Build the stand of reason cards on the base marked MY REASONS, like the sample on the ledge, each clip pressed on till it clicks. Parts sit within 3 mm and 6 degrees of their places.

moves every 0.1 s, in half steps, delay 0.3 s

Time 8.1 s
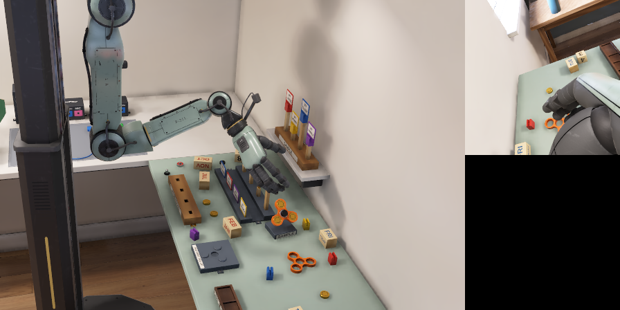C530 R552728634580558519500531405115t519487648i527625649m505626650r484626645e424714635

hold
Rm500498500
Ri497500500m500477498r500488501
Ri495500500m501448482r500451492
Ri493500499m502435455r502429465
Rm502451449r503438437
Rm502478462r503470443
Rm501495484
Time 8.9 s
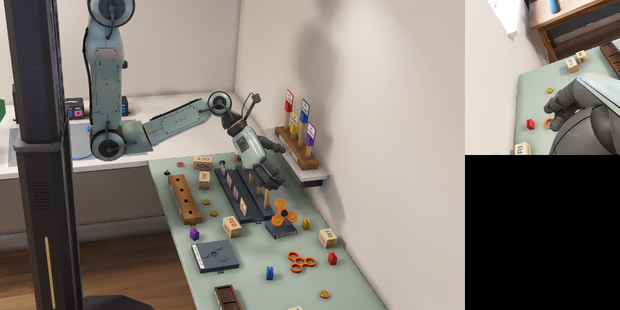C530 R552728634580558519500531405100t519487648i524625649m506588641r483595644e424714635

Rm501498492r500500491
Ri499500500m500499494r500500498
R499498504498496503500t500503501i500497500
R499498509496488509500t500507501i500494500m500500498
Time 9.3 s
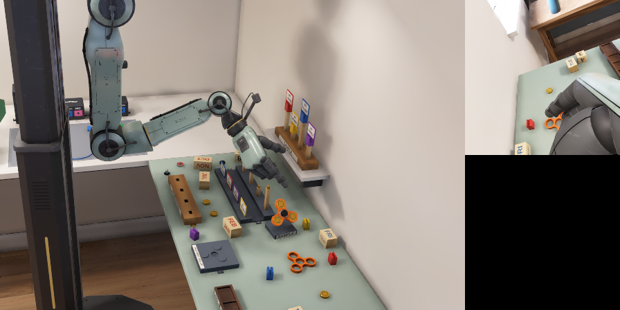C530 R552728634580558518500531405081t520487647i520621650m508553595r486549581e424714635

R500496514493482514500t500510501i500491500
R501494517491476518500t500511501i500490500
R499494519491472521500t500511500i500490500
R499494516490470522500t500511500i500489500
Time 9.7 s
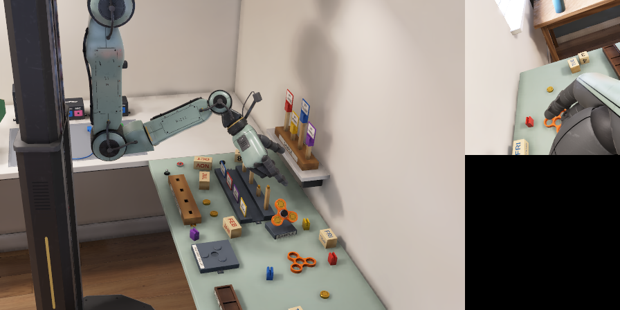C530 R552728635576562522504529404073t520492649i520615650m508552589r486549580e425714635

R501494517489468519500t500510500i500489500
R501496517491468518500t500510500i500489500
R500496514491468518500t500510500i500489500
R501494513492468516500t500510500i500489500
